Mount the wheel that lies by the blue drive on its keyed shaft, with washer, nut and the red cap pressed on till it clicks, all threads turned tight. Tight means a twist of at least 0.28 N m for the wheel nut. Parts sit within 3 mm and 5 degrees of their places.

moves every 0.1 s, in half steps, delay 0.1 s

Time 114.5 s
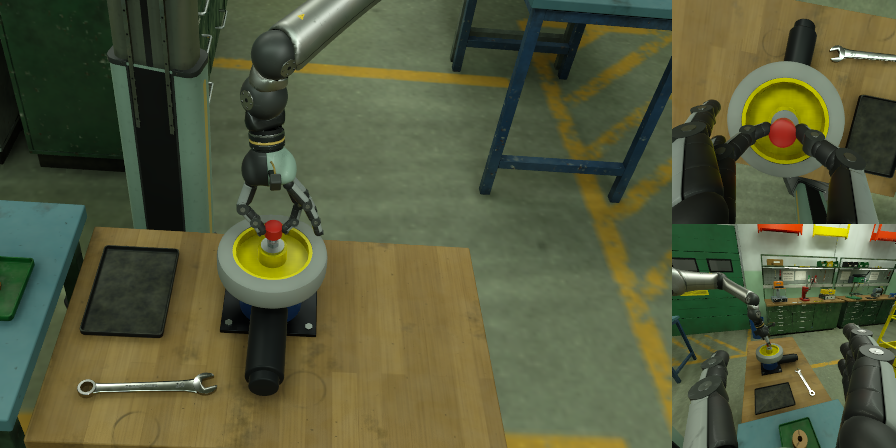C543 R348638491597508477478492403126t500425645i523574647m500574647r477574647e275658580 L492723483510594468401505486023t500520644i523422645m500479646r477422645e538626550

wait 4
L498498502
L496498503
hold
hold
hold
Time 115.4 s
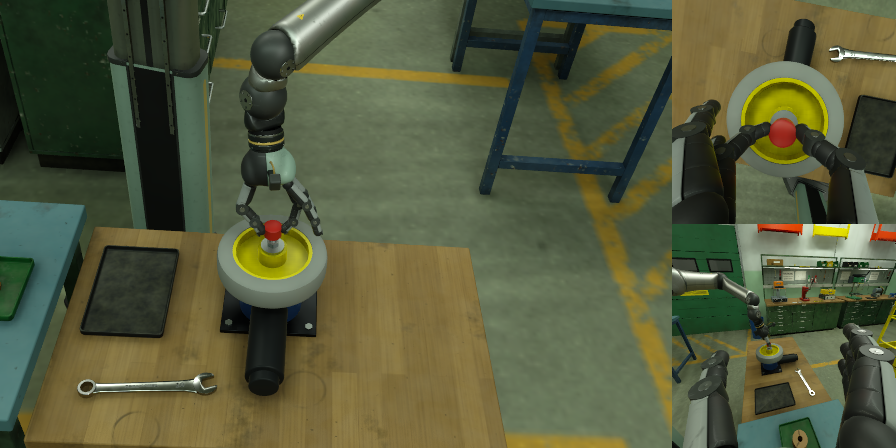C543 R348638491597508477478492403126t500425645i523574647m500574647r477574647e275659580 L491723483510594468401505485023t500520644i523422645m500479646r477422645e538626550

L500506502500502502500
L500514500
L500518502
L498520502
L500520502
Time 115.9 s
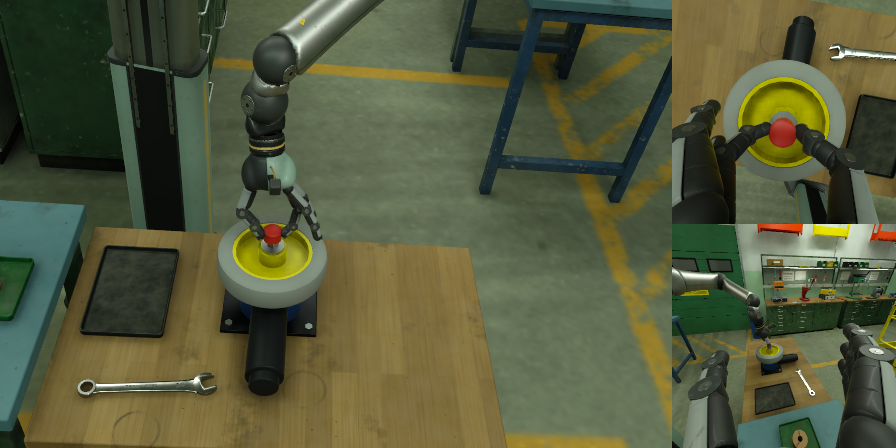C543 R348638491597508477478492403126t500425645i523574647m500574647r477574647e275659580 L491726483509594468401505486023t500520644i523422645m500479646r477422645e538627549

L500516502t500475489m500540478
L499514504e492498489
L499516504
L499518504
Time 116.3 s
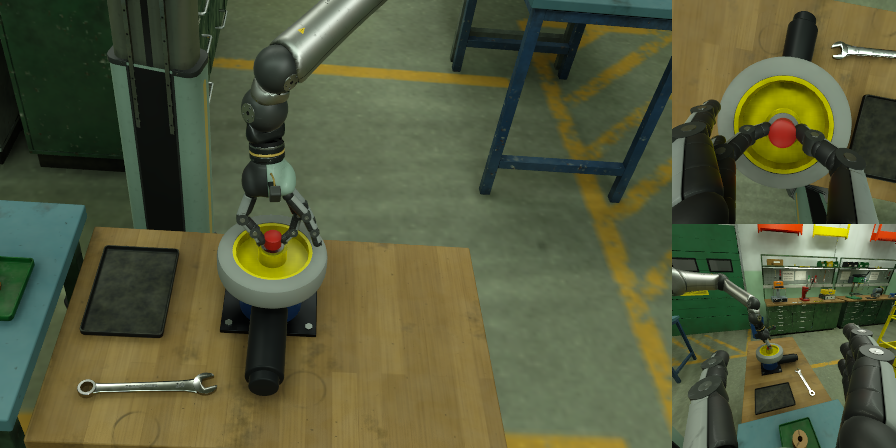C543 R348638491597508477478492403126t500425645i523574647m500574647r477574647e275658580 L491729482509594468401505486023t500520644i523422645m500479645r477422645e537627548

L499520504
L499520504t500475488m500540479
hold
hold
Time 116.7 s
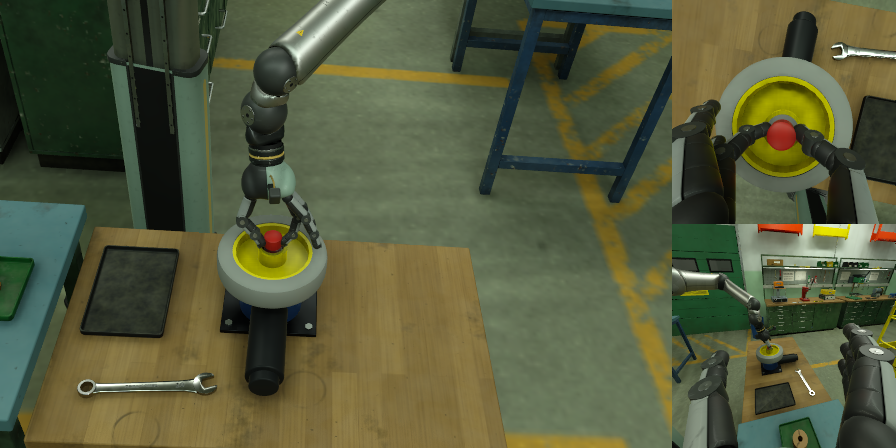C543 R348639491597508477478492403126t500425645i523574647m500574647r477574647e275658580 L491730482509594467401505486022t500519643i523422645m500478645r477422645e537627548

hold
L499504508
L501496508
L499492508
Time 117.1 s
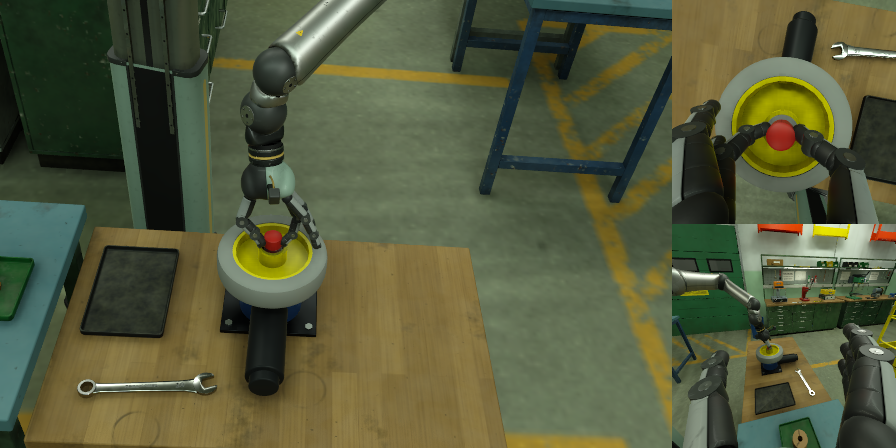C543 R348639491597508477478492403126t500425645i523574647m500574647r477574647e275658580 L491730482509594468401505486022t500518643i523422645m500478646r477422645e537627548

L499490508
hold
hold
L497494507t500481492m500531486
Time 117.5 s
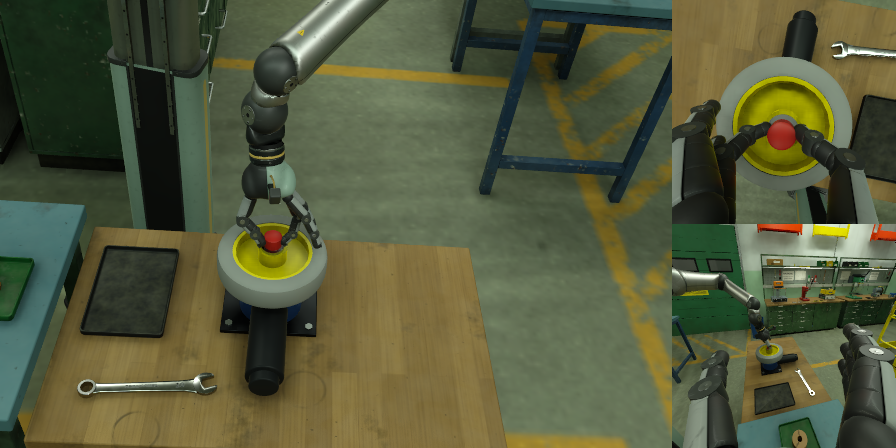C543 R348639490597508477478492403126t500425645i523574647m500574647r477574647e275659580 L491729482509594468401505486022t500519643i523422645m500479646r477422645e537627548

L497498507t500493498m500511497
Lt500501500m500500501
L499498506m500500499
Lm500500499
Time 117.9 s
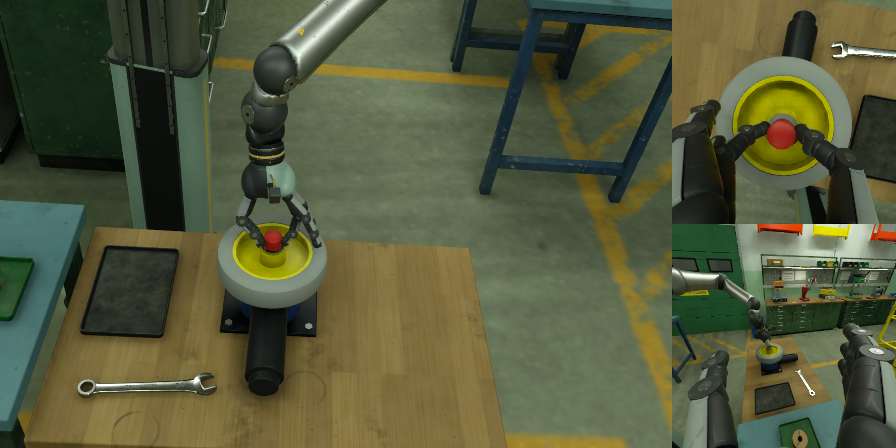C543 R348638491597508477478492403126t500425645i523574647m500574647r477574647e275658580 L491729482509594468401505486026t500521644i523422645m500477647r477422645e537627548

L499496506t500500499m500500499
L499474506t500502500m500498500
L497448509t500508500i500492496m500494500r500492496
L493430521t500514501i500484491m500490500r500486492
L491428536504500501500t500515501i500483491m500488500r500486492
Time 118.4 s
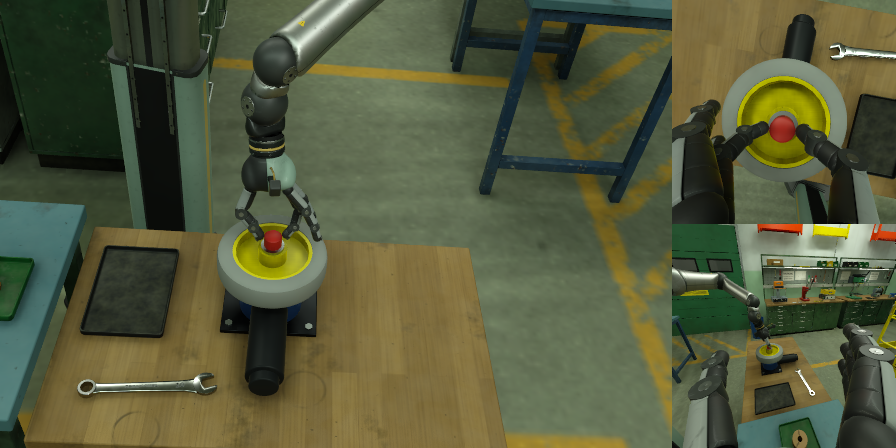C543 R348639490597508477478492403126t500425645i523574647m500574647r477574647e275658580 L491724483509594468401504486032t500523644i523421645m500474646r477421645e538626550

L486438544506500501500t500512501i500484490r500487491
L483452551506498501500i500489492m500495500r500488491
L483464549i500493494r500490493
L488472544504500501500
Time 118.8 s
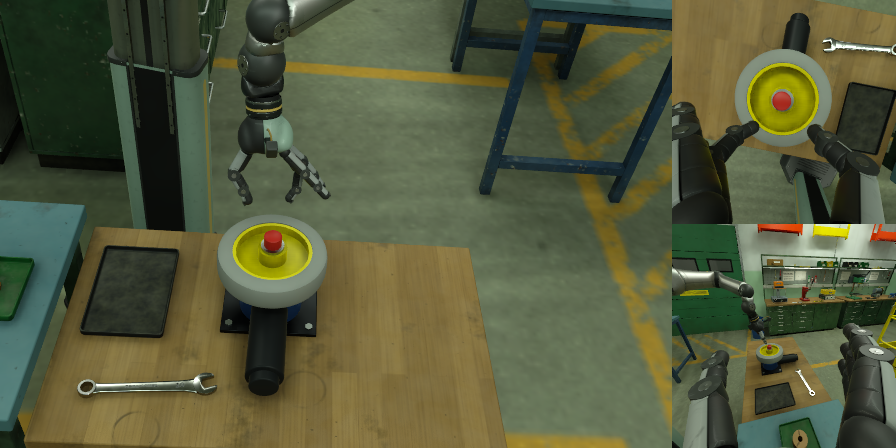C543 R348638491597508477478492403126t500425645i523574647m500574647r477574647e275658580 L489711492508595471401504486056t500537645i523402633m500463646r477404635e540624555

L489476538504500501500r500497498
L490480530504500501500i500497497
L493486521
L496490515
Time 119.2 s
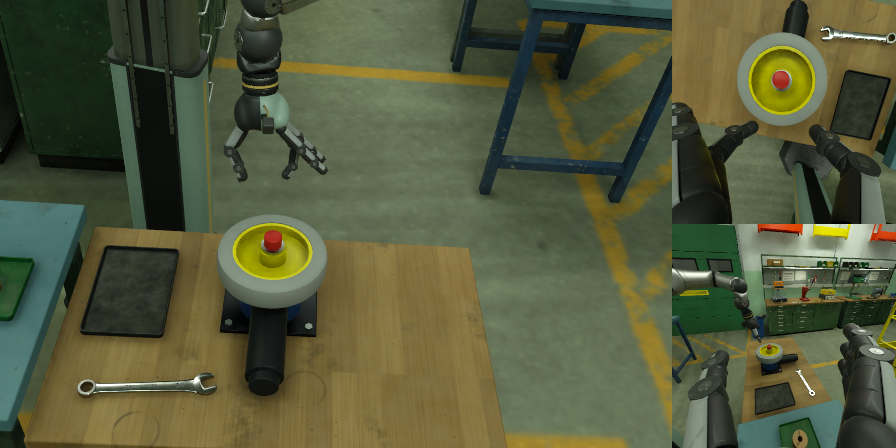C543 R348638491597508477478492403126t500425645i523574647m500574647r477574647e275658580 L486706500507596473401503486058t500539645i523400631m500462646r477398630e542623557

L497494509502500500500
hold
hold
L500500502
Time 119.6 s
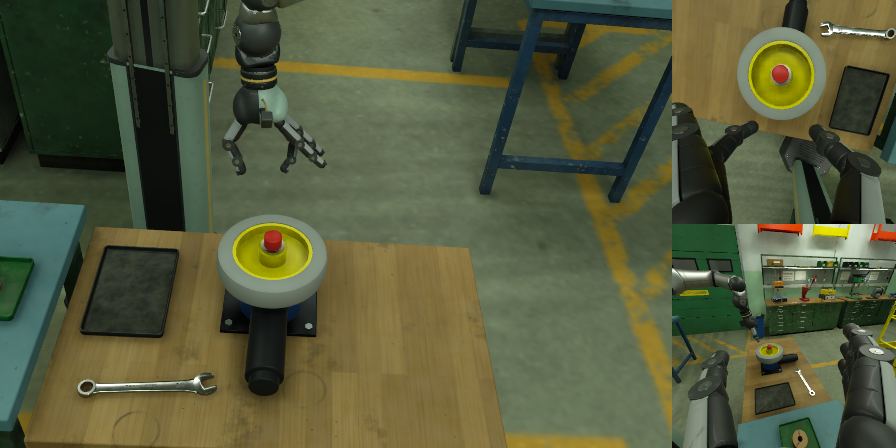C543 R348638491597508477478492403126t500425645i523574647m500574647r477574647e275658580 L486704502507596474401503486058t500539645i523400631m500462646r477398629e542623557

hold
hold
hold
hold
